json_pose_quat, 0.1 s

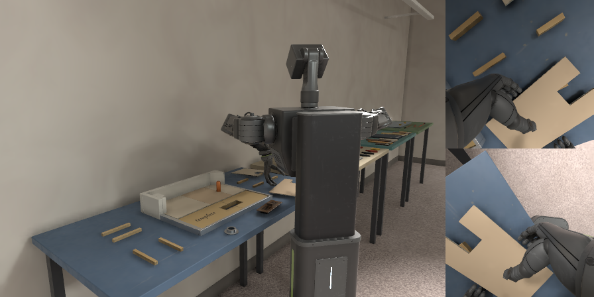R 441 -143 32, 48 64 -60, -37 -47 -80, 61, tips 13 3 105, 18 76 105, 3 77 105, -10 77 103, -23 78 91. L 517 -45 32, -49 -63 -60, -36 -48 80, 62, tips 13 -2 105, 18 -76 105, 3 -76 105, -10 -77 102, -23 -78 91. Base. Camera -1069 489 527, 97 -14 -19, -15 -99 -2
{"right": {"position": [0.441, -0.143, 0.032], "rotation": [0.426, -0.847, 0.288, -0.136], "gripper": 0.061, "thumb": [0.013, 0.003, 0.105], "index": [0.018, 0.076, 0.105], "middle": [0.003, 0.077, 0.105], "ring": [-0.010, 0.077, 0.103], "little": [-0.023, 0.078, 0.091]}, "left": {"position": [0.517, -0.045, 0.032], "rotation": [0.422, 0.848, -0.284, -0.148], "gripper": 0.062, "thumb": [0.013, -0.002, 0.105], "index": [0.018, -0.076, 0.105], "middle": [0.003, -0.076, 0.105], "ring": [-0.010, -0.077, 0.102], "little": [-0.023, -0.078, 0.091]}, "base": [0.000, 0.000, 0.000]}

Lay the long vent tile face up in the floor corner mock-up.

{"right": {"position": [0.444, -0.140, 0.019], "rotation": [0.426, -0.847, 0.287, -0.137], "thumb": [0.013, 0.002, 0.105], "little": [-0.023, 0.079, 0.091]}, "left": {"position": [0.514, -0.049, 0.019], "rotation": [0.422, 0.848, -0.283, -0.149], "ring": [-0.010, -0.076, 0.103], "little": [-0.024, -0.078, 0.090]}}
